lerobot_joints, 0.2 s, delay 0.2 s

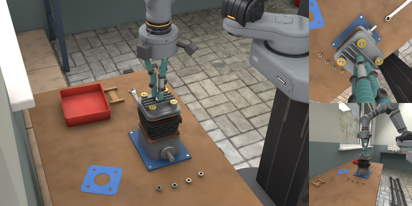R joints 39 -59 22 103 -17 64 2, 510 19 204, -1 0 -100, 0 -100 0, 10. Torso joints 777. Base. Camera 863 844 852, -30 -74 -61, -92 38 0
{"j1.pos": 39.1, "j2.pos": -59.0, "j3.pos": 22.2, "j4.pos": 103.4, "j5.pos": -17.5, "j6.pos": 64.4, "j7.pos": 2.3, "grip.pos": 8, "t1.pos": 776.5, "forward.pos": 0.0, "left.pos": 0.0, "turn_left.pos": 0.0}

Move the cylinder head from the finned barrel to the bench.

{"j1.pos": 37.9, "j2.pos": -57.6, "j3.pos": 19.6, "j4.pos": 101.1, "j5.pos": -19.4, "j6.pos": 70.1, "j7.pos": 0.2, "grip.pos": 0, "t1.pos": 776.8, "forward.pos": 0.0, "left.pos": 0.0, "turn_left.pos": 0.0}
